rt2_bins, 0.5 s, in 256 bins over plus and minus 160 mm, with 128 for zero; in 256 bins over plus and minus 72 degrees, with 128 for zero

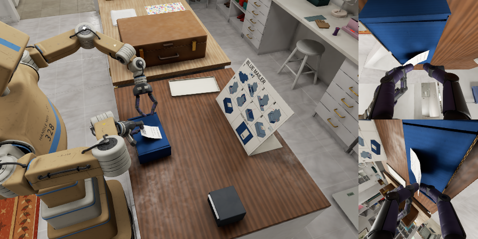R 437 -14 996, 60 42 -68, -75 0 -66, 0, tips 0 -5 145, 0 7 146. L 493 62 1004, -1 -70 -72, 100 0 -2, 20, tips 0 19 146, 0 -18 147. Base. Camera 364 -750 1865, 22 63 -75, 94 -33 1

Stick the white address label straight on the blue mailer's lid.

0 123 128 102 128 130 128 255 128 128 128 128 128 128 128 128 128 128 128 128 215 128 128 128 128 128 128 128 128 128
